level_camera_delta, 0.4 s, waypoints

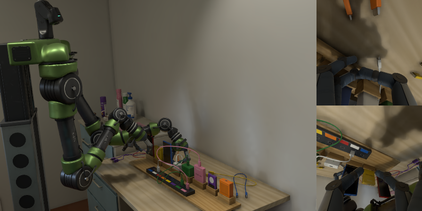R -104 603 1611, 19 90 39, -92 2 39, 66, tips 0 -21 145, 12 104 128, -12 21 147. L 84 725 1676, 3 99 -17, 95 -8 -31, 0, tips 0 -9 117, 12 -35 142, -12 -7 126. Base. Camera 748, -1 23 97, 100 5 0

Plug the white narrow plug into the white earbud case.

R500500500500500500501t500500501i500500500m500500500 L500500500500500500503t500498499i500467497m500511491 B500500500
